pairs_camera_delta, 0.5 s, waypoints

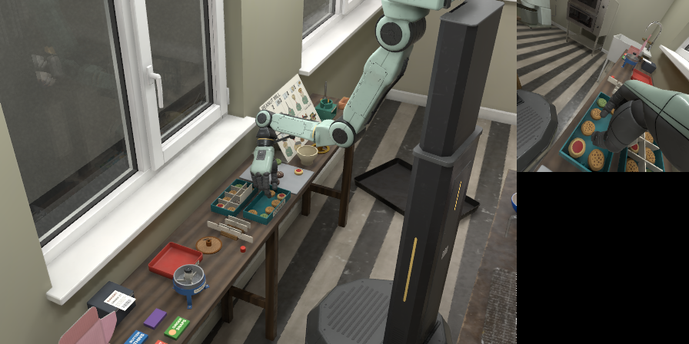R 49 67 2165, 21 86 47, -40 51 -76, 21, tips 20 29 148, 20 83 150, 8 53 87, -13 49 79. Camera 1321, -1 -83 -55

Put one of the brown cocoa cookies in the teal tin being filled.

position x=+10 y=-39 z=+58 rotation rx=+6.3 ry=+23.5 rz=+24.2 grip=-1 thumb thumb_x=+0 thumb_y=+0 thumb_z=+0 index index_x=+0 index_y=+0 index_z=+0 middle middle_x=+0 middle_y=-1 middle_z=+3 ring ring_x=+0 ring_y=+0 ring_z=+1
